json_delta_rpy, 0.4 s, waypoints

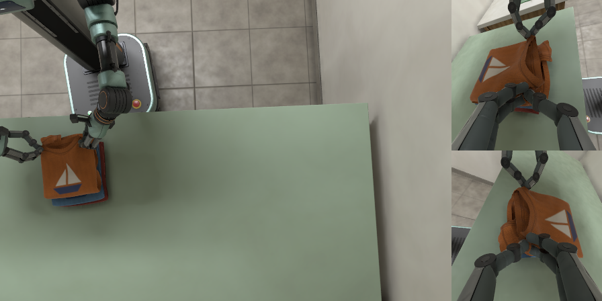R 380 -79 98, 28 67 -69, 93 0 37, 0, tips 0 -5 141, 12 7 145, -12 9 145. L 384 72 98, 28 -67 -69, -93 0 -37, 0, tips 0 4 142, 12 -5 145, -12 -7 145. Base. Camera 567 480 1215, -6 2 -100, 19 98 1

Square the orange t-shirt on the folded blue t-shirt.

{"right": {"position": {"x": -14.4, "y": -1.6, "z": -7.1}, "thumb": {"thumb_x": 0.0, "thumb_y": 15.7, "thumb_z": -8.9}, "index": {"index_x": 0.0, "index_y": -13.5, "index_z": -6.3}, "middle": {"middle_x": 0.0, "middle_y": -16.6, "middle_z": -8.0}}, "left": {"position": {"x": -13.3, "y": 0.8, "z": -6.2}, "thumb": {"thumb_x": 0.0, "thumb_y": -15.9, "thumb_z": -9.1}, "index": {"index_x": 0.0, "index_y": 13.1, "index_z": -6.4}, "middle": {"middle_x": 0.0, "middle_y": 16.0, "middle_z": -8.0}}, "base": {"forward": 0.1, "left": 0.1, "turn_left": 0.0}}
